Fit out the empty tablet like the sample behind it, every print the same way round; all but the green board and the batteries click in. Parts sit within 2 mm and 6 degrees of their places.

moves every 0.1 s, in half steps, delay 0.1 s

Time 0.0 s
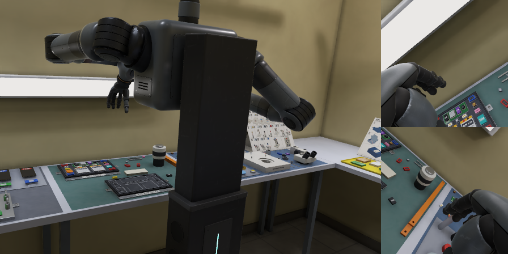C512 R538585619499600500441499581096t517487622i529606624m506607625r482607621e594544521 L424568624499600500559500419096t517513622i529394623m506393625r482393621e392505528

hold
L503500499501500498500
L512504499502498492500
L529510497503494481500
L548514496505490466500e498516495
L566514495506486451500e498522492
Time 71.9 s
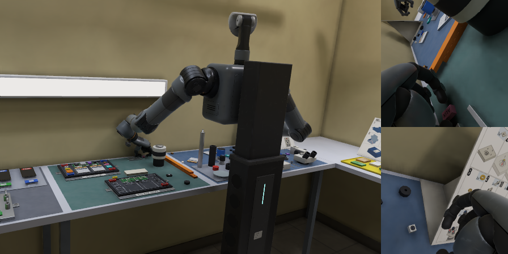C512 R610626757500600500509500600016t517523608i526569609m506544575r487540567e645584650 L444650703499593536406511467012t517474607i526434609m506457575r487460567e458578607

Lt500498500i500503500
L500500500t500495500i500505500
Li500505500
Li500505500
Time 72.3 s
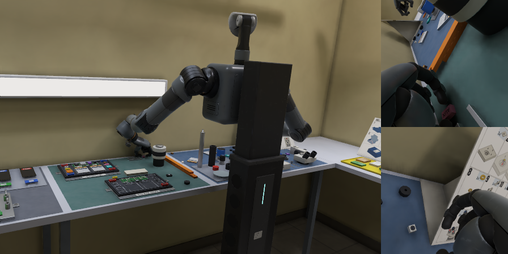C512 R610626757500600500509500600016t517523608i526569609m506544575r487540567e645584650 L444650703498593536406511467008t517471607i525437609m506457575r487460567e458578607

L500500500i500505500
Lt500499500i500505500
Lt500498500i500505500
Lt500497500i500505500
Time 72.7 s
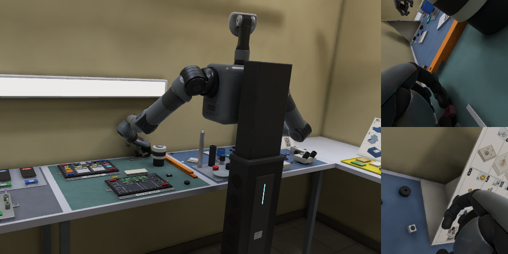C512 R610626757500600500509500600016t517523608i526569609m506544575r487540567e645584650 L444650703498593536406511467002t517469607i525443609m506457575r487460567e458578607

Lt500500499i500501499
Lt501497498i500503497m500500498r500500498
Lm500500497r500500497
L500494500t501495499i500504499m500500497r500500497
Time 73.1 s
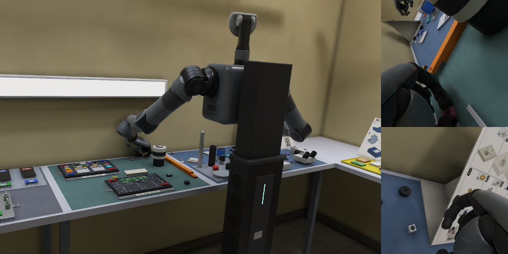C512 R610626757500600500509500600016t517523608i526569609m506544575r487540567e645584650 L444650703498593536406511467001t517468607i525445608m506456574r487460565e458578607

L500486500i500505499m500500497r500500497
L497478496t501494498i500505498m500500497r500500497
L495472493i500506497m500500497r500500497
L496470491t501495498i500504498m500500497r500500497e485492481
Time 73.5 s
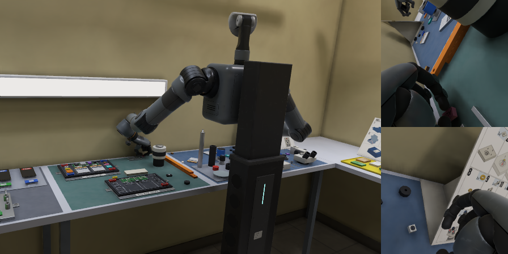C512 R610626757500600500509500600016t517523608i526569609m506544575r487540567e645584650 L444646702498593536406511466001t517468608i525445609m506456570r487460561e456577604

L498472492m500500497r500499498
L497482496m500499498
Lr500499500
hold
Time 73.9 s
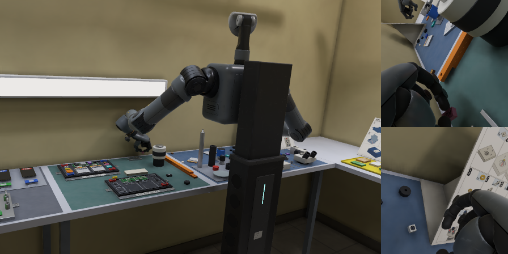C512 R610626757500600500509500600016t517523608i526569609m506544575r487540567e645584650 L443642701498593536406511467001t517468608i525445609m506456566r487459559e455576602

hold
L498480483500508500500
L493460462500516500500
L482454436500524500500
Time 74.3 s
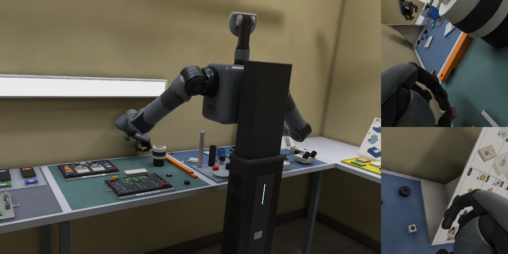C512 R610626757500600500509500600016t517523608i526569609m506544575r487540567e645584650 L443639699500593536405511470001t517468608i525445609m506455566r487459559e453575599

L471460414500532500500t501494498i500505497
L466474402501538498500m500500499r500499499
L468488399501540498500t501493497i499506496m500500498r500499498
L481498399499540497500t501492497i499507496
